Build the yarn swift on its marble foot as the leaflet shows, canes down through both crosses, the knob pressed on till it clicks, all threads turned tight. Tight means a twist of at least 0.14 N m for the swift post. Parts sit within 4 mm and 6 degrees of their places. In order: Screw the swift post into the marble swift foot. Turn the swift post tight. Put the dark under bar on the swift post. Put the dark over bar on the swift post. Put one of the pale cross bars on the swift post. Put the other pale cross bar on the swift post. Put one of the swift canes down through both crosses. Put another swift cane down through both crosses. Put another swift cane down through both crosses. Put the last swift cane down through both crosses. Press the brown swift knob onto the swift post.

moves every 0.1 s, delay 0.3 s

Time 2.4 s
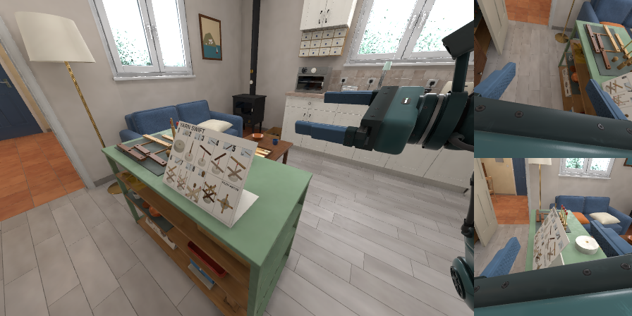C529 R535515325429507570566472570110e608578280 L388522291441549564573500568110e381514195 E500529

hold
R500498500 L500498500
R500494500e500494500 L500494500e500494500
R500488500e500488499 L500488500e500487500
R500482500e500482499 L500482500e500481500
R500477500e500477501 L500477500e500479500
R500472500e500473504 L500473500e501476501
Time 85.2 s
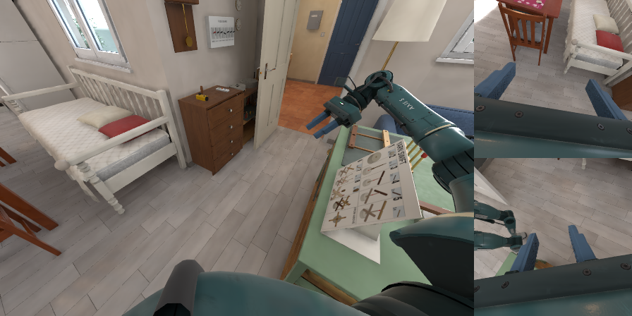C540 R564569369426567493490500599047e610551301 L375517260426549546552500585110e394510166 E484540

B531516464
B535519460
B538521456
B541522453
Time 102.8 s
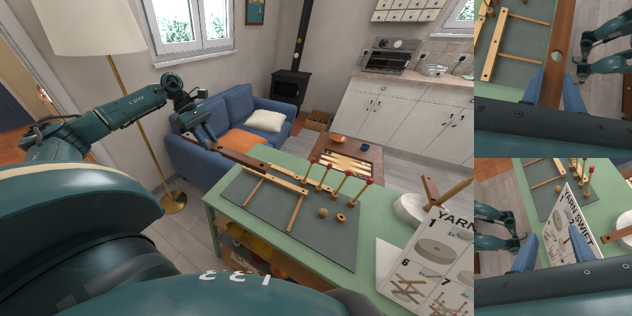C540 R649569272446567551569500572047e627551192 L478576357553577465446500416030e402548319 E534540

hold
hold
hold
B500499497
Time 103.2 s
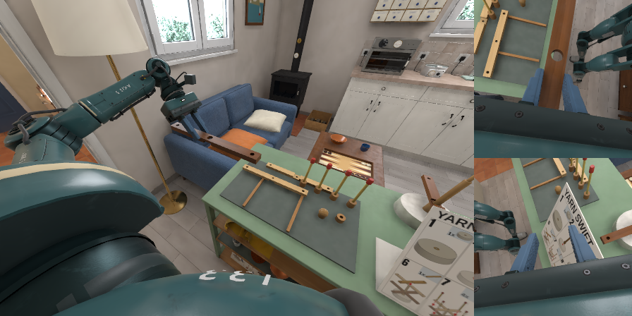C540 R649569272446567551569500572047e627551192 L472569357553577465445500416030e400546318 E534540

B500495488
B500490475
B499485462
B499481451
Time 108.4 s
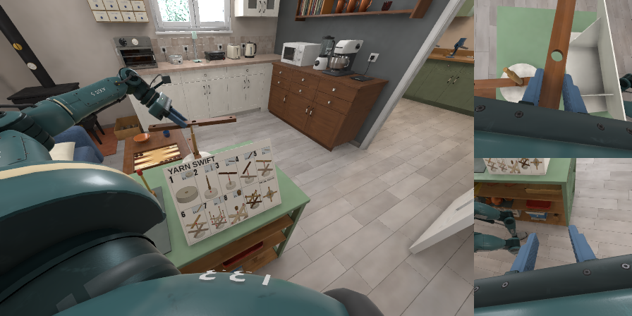C540 R649569272446567551569500572047e627551192 L448576392563576516525499403030e394540311 E534540

L482508513501494500500
L490505506
hold
L500500500
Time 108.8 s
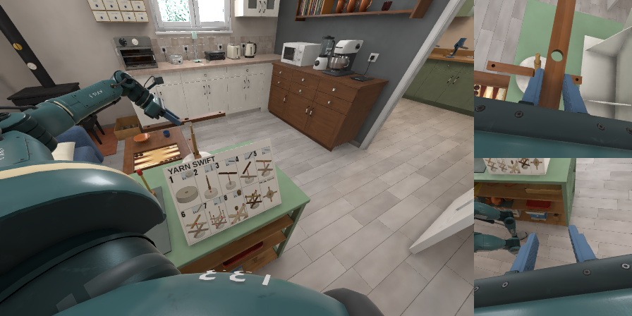C540 R649569272446567551569500572047e627551192 L438579401558577527543499410030e394540312 E534540

hold
L501500501
L502504507500499500500
L504508513499499500500
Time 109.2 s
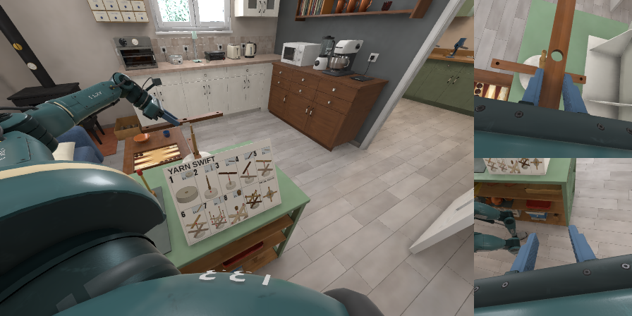C540 R649569272446567551569500572047e627551192 L436580402558577529544500410030e395541312 E534540

L506510516499499501500
L506510515
L503510509
L500511503
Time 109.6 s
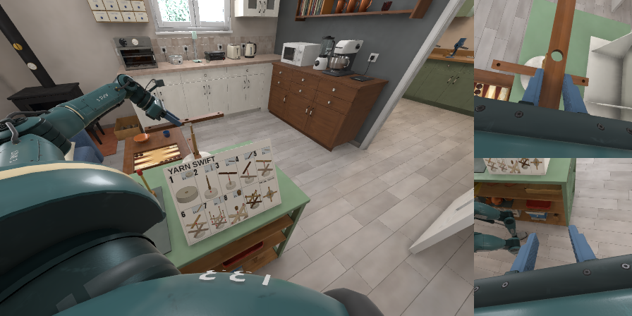C540 R649569272446567551569500572047e627551192 L438582406557577528545499411030e397544315 E534540

L499518501
L500525500500499500500
L501527500
L500525500
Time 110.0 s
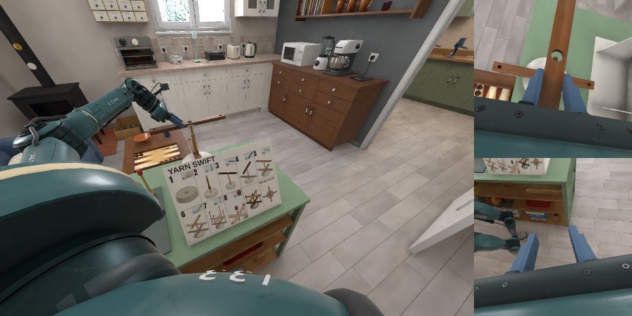C540 R649569272446567551569500572047e627551192 L439587409556577529546500411030e401548319 E534540

L499519501
L500513500
L501506500
hold
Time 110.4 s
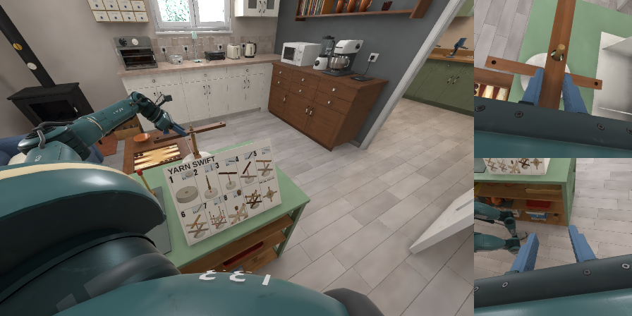C540 R649569272446567551569500572047e627551192 L439597409556577529546500411030e401551318 E534540

hold
L500502499
L500498499
L500492499
L500486500
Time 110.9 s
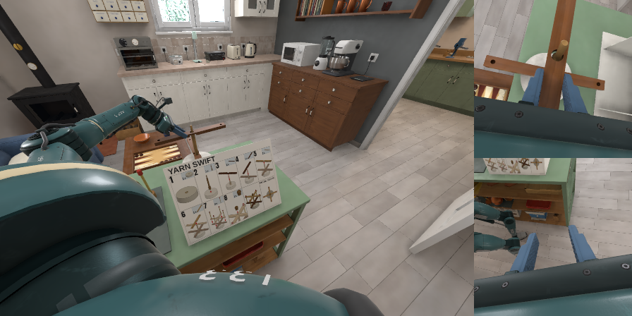C540 R649569272446567551569500572047e627551192 L439600410557577530547500412030e402552319 E534540

L500482500
L500482500
L500482500
L500482500
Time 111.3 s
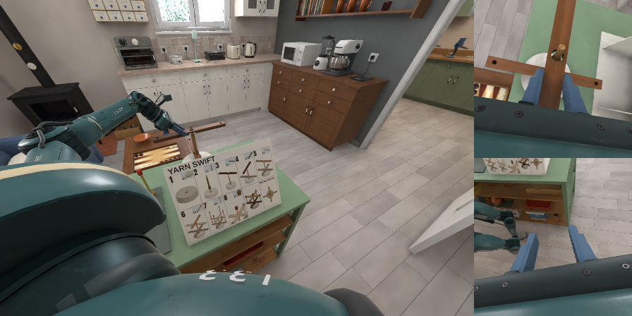C540 R649569272446567551569500572047e627551192 L439596409556578529546500411030e401551318 E534540

L500483499
L500484500
L500487500
L500491498
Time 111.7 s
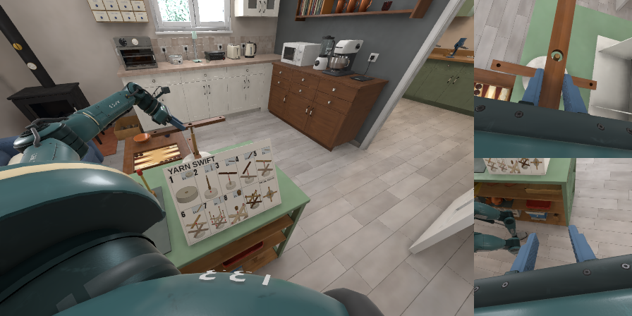C540 R649569272446567551569500572047e627551192 L439588409556578529547500411030e401549318 E534540

L501494485501501499500
L501495474
L500496479500500499500
hold
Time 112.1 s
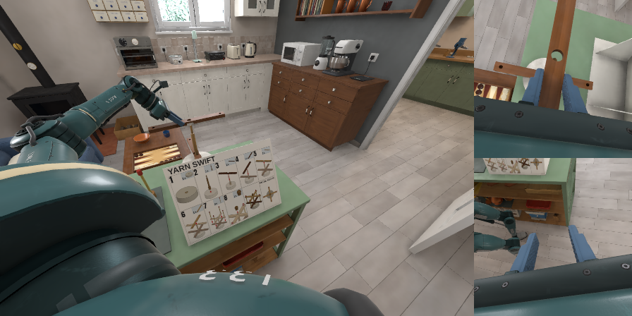C540 R649569272446567551569500572047e627551192 L439583408556577529546500411030e401548318 E534540

hold
hold
hold
hold
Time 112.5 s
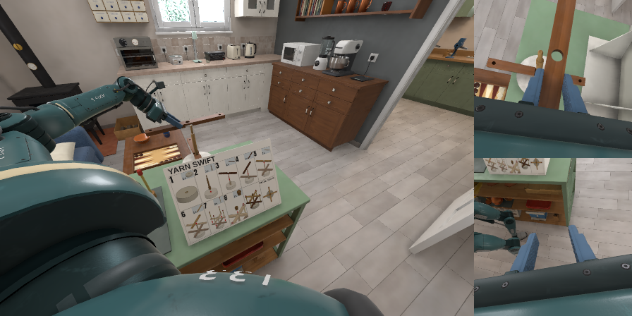C540 R649569272446567551569500572047e627551192 L439582402557577529546499411030e394540311 E534540

L500500499
hold
L500499499
L500499500
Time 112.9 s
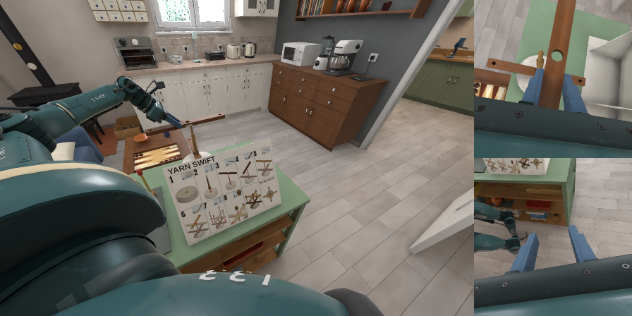C540 R649569272446567551569500572047e627551192 L439582402557577529546500411030e394540312 E534540

hold
hold
L500501507
L500503515500500501500
L500505518
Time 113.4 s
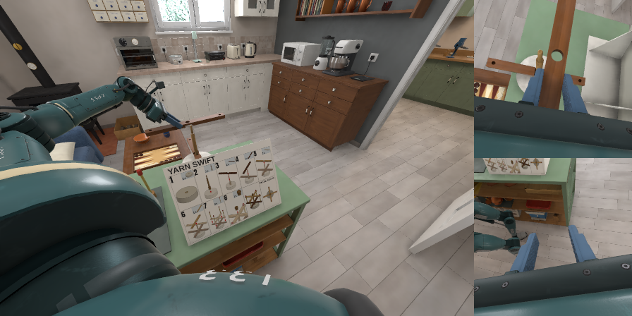C540 R649569272446567551569500572047e627551192 L439582401557577529546499411030e394540311 E534540

L500505517
L500506510500500500500
L501510504
L500518501
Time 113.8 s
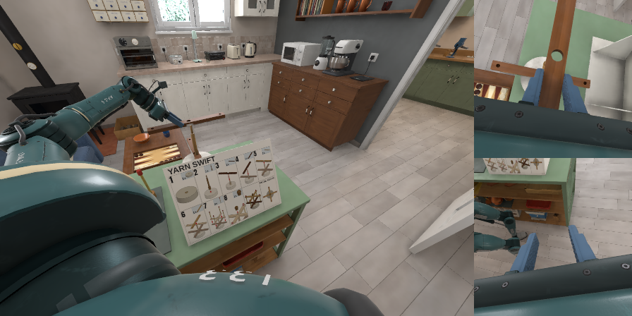C540 R649569272446567551569500572047e627551192 L439584407556577529546500411030e398546316 E534540

L500525500
L499527500
L500525500
L500520500
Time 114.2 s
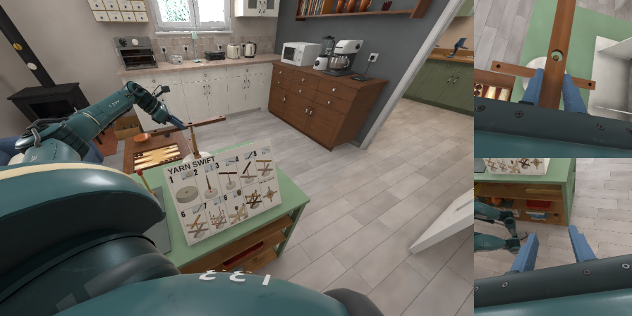C540 R649569272446567551569500572047e627551192 L439590409556577529546500411030e401550319 E534540

L501514500
L500506500
hold
hold
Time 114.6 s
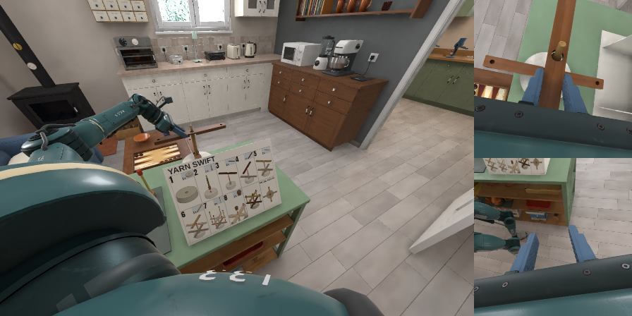C540 R649569272446567551569500572047e627551192 L439600409556577529546500411030e402552318 E534540

hold
L500507500
L500515500
L500529500
L500538501
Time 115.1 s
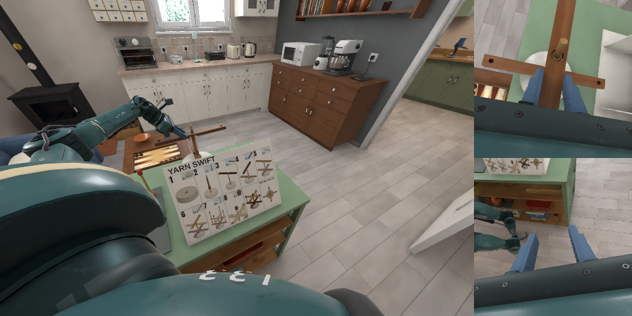C540 R649569272446567551569500572047e627551192 L439601409556577529546500411030e402553319 E534540

L500544501
L500544501
L500538500
L500529500
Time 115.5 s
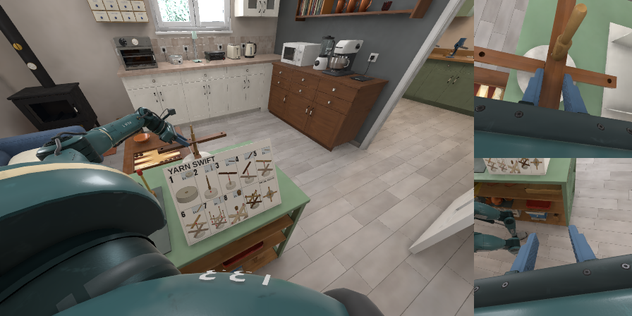C540 R649569272446567551569500572047e627551192 L439614409557577528546499411030e404557319 E534540

L500518500
L500508501
L500503501501499499500
L501502502502499498500
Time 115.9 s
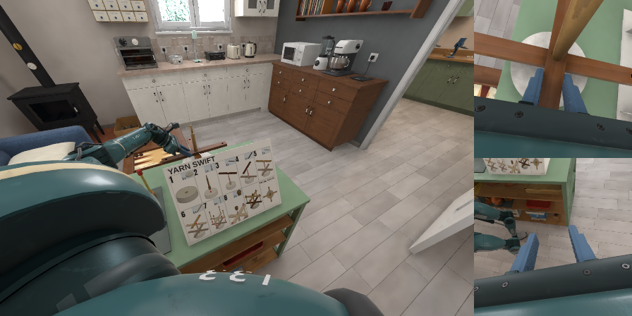C540 R649569272446567551569500572047e627551192 L439629409557577528546499411030e410565321 E534540

L499501502500499501500
L498499501498500503500
L498500500498499504500
L499500499499499503500
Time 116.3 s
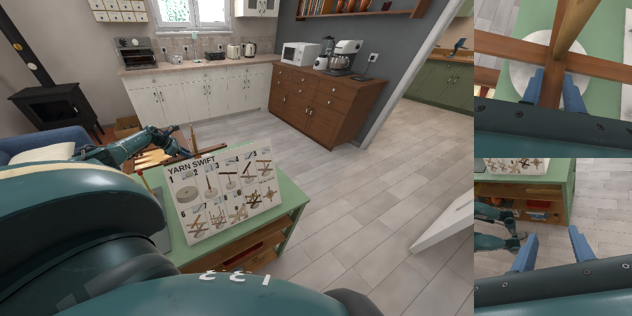C540 R649569272446567551569500572047e627551192 L439630409558576529546500411030e411567321 E534540

L500502499500499501500
L501503499501500498500
L502504500502500496500
L502504501502500496500
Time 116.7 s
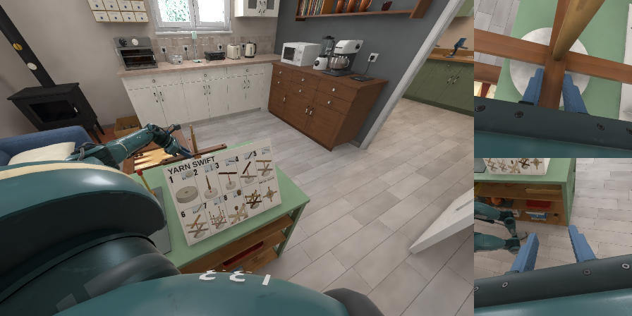C540 R649569272446567551569500572047e627551192 L439630409554579528546500411030e411566322 E534540

L501503502
hold
L500499502499500501500
L500499501499500502500
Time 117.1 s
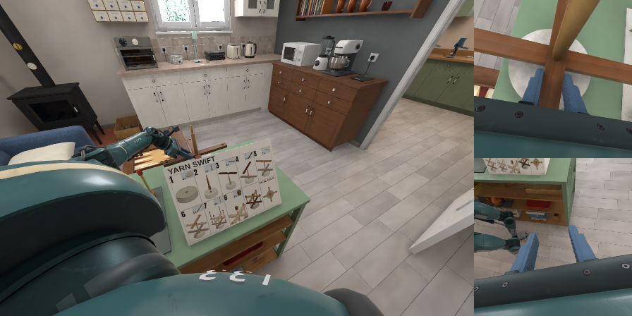C540 R649569272446567551569500572047e627551192 L439632409558576530546500411030e411567321 E534540

hold
L500500500500499501500
hold
hold
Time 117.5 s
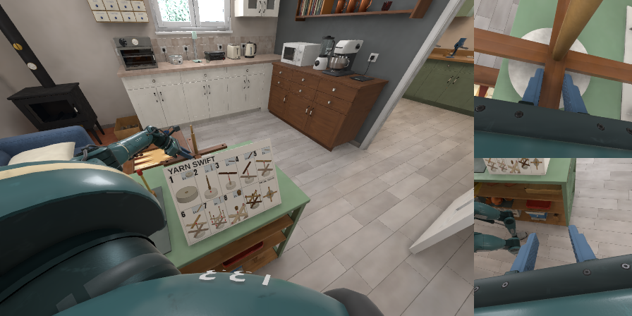C540 R649569272446567551569500572047e627551192 L439631409557577529546500411030e412567322 E534540

L500499501
hold
L500500501
L500501501501501499500
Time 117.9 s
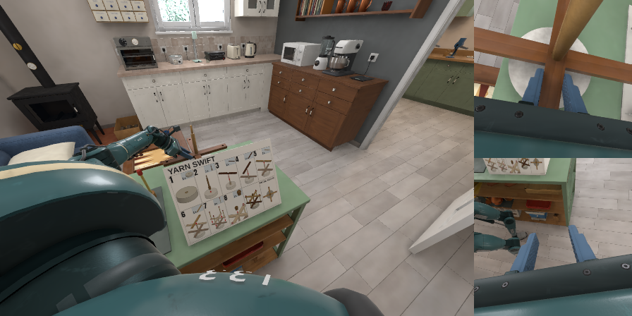C540 R649569272446567551569500572047e627551192 L439632409556578529546500411030e411567321 E534540

L500502500
L500503500500501500500
hold
L500501500500501500500
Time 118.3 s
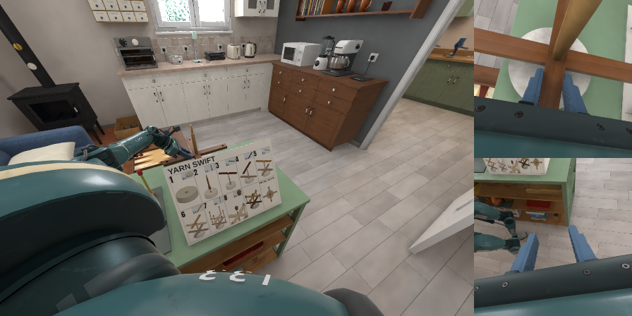C540 R649569272446567551569500572047e627551192 L439632409557577529545500411030e412567322 E534540

hold
hold
L500501500500500500518
hold
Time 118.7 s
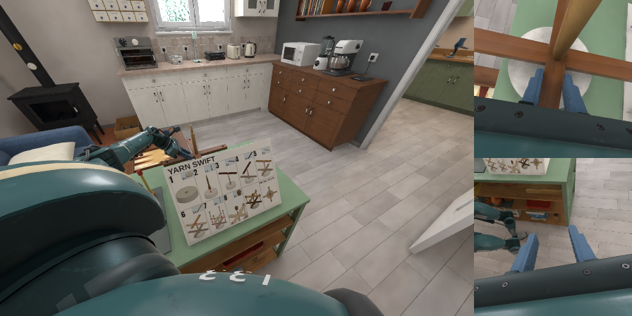C540 R649569272446567551569500572047e627551192 L439632409557577528544500410030e413568322 E534540

hold
hold
hold
hold
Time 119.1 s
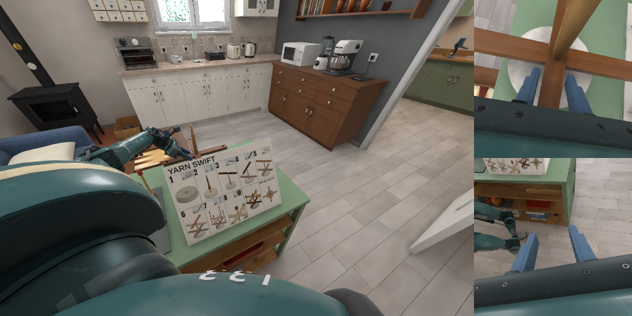C540 R649569272446567551569500572047e627551192 L439633409557577528544500410045e413568322 E534540

L496496498
L492492496
L486485494
L484478494
L487470495
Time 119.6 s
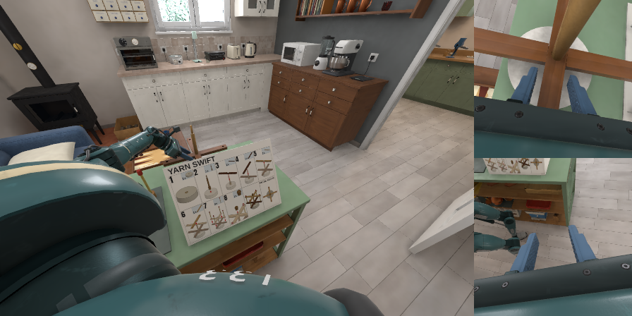C540 R649569272446567551569500572047e627551192 L438632409557577528544500410048e412567322 E534540

L494466497
L498471498
L500480498
L500490498
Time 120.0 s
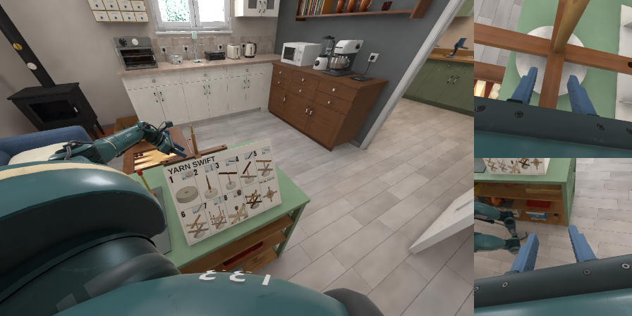C540 R649569272446567551569500572047e627551192 L433625407557577528544500410048e405562318 E534540

hold
hold
hold
hold
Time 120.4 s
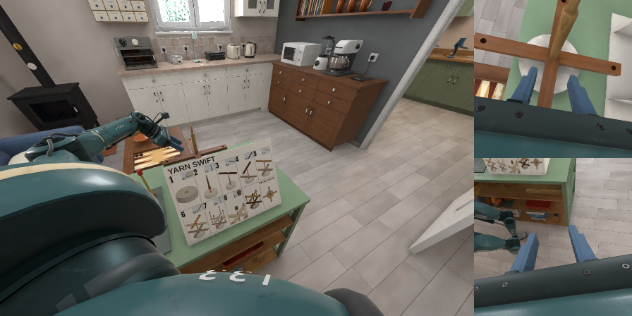C540 R649569272446567551569500572047e627551192 L432614406557577528544500410048e401556317 E534540

hold
L500500501
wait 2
L500501500
hold
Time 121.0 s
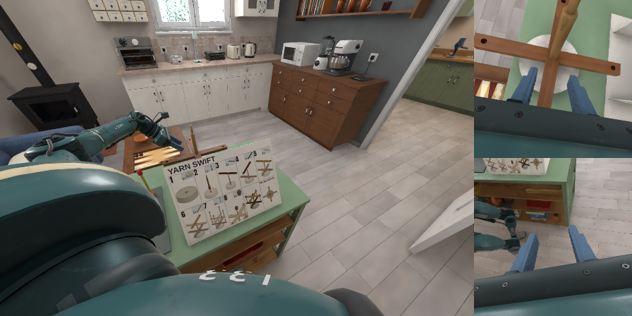C540 R649569272446567551569500572047e627551192 L432614406557577528544500410048e401556317 E534540

B499500500
B492504502
B481511505
L498499499500500500500 B467519507
B457525509
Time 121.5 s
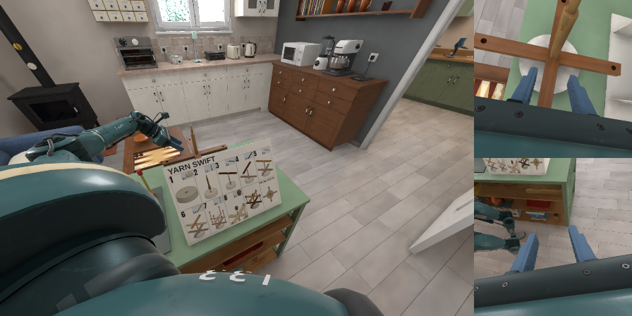C540 R649569272446567551569500572047e627551192 L432614406557577528544500410048e401557317 E534540

B451529511
L500500500 B450529511
B453527510
B461522508
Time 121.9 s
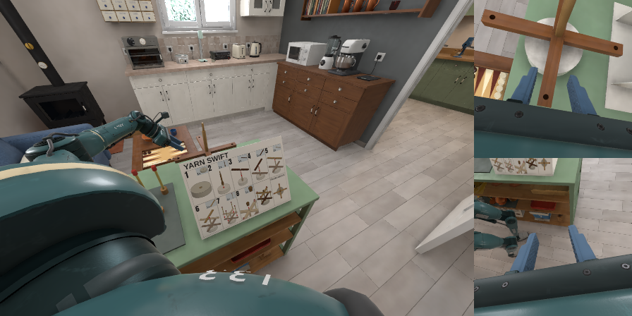C540 R649569272446567551569500573047e627551192 L432614406557578528544500410048e401556317 E534540

B473516506
B487508504
B495504506
B493508515
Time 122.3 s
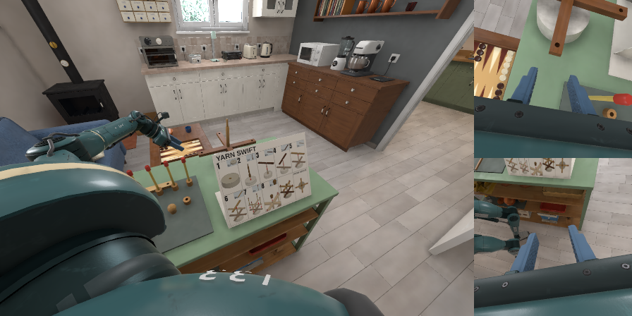C540 R649568272446567551569500572047e628551192 L432614406557577528544500410048e402557317 E534540

B485516528
B476523540
B471528549
B468531554
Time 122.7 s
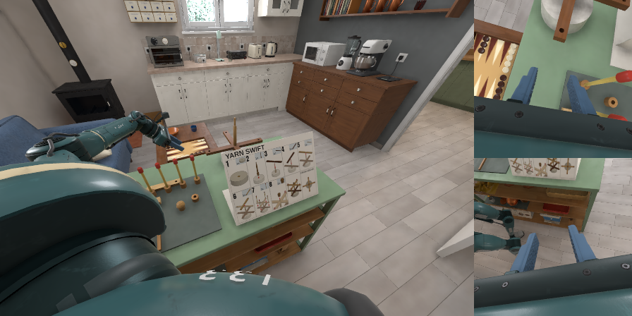C540 R649569272446567551569500572047e626551192 L432614406557578528544500410048e400557317 E534540

B468531554
B470528550
B474525544
B481519533
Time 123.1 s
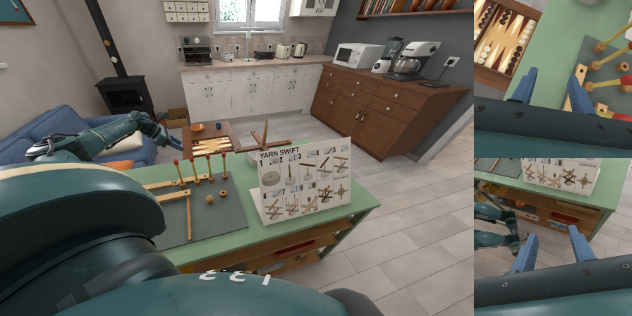C540 R649569272446567551569500572047e627551192 L432614406557577528544500410048e401557317 E534540

B488511520
hold
hold
hold
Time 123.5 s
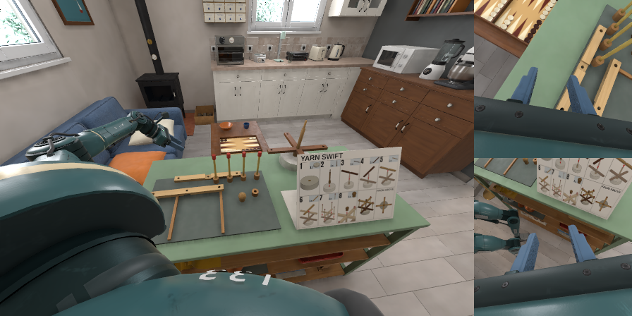C540 R649568272446567551569500572047e628551192 L432614406557577528544500410048e402557317 E534540

hold
hold
hold
hold
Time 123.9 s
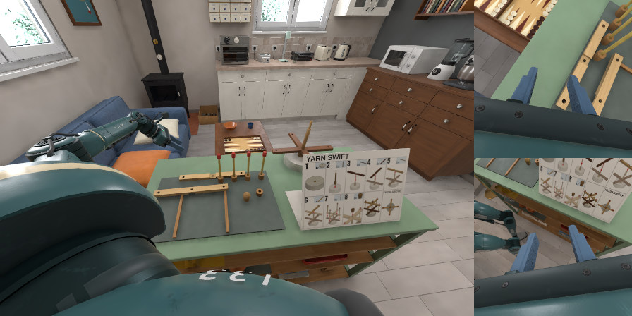C540 R649569272446567551569500572047e627551192 L432614406557577528544500410048e401557317 E534540

L507506498500502499503
L514513495501505498500
L524520491501509496500
L531524488502513495500
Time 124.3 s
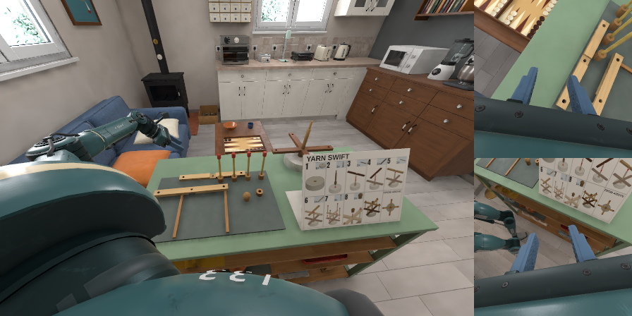C540 R649569272446567551569500572047e627551192 L432614406557577528544500410048e401557317 E534540

L535526484502515494500
L533524482502516493500
L533523481502515494500
L532523483502511495500
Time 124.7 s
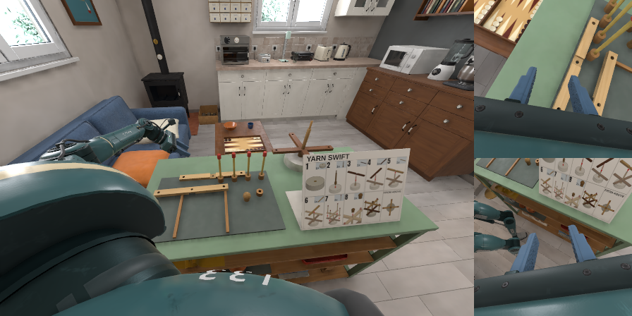C540 R649569272446567551569500572047e627551192 L442622402564574521532499405051e405562318 E534540

L526519487501506497500
L518514491
L509507496
hold
